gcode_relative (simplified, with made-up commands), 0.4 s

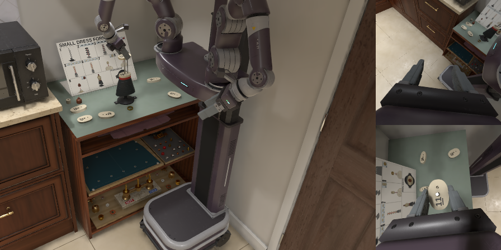R 140 -471 1080, -52 -6 -85, -11 99 0, 47. L 252 331 1234, 42 -58 -70, -82 -58 -1, 69. Base. Camera 941 1085 1884, -52 -63 -58, -80 59 7

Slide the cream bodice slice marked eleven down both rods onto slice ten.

T1 G91 G1 X-0.4 Y-0.3 Z-57.6 A0.0 B0.0 C0.0 S38.4
T2 G91 G1 X0.2 Y-0.4 Z0.1
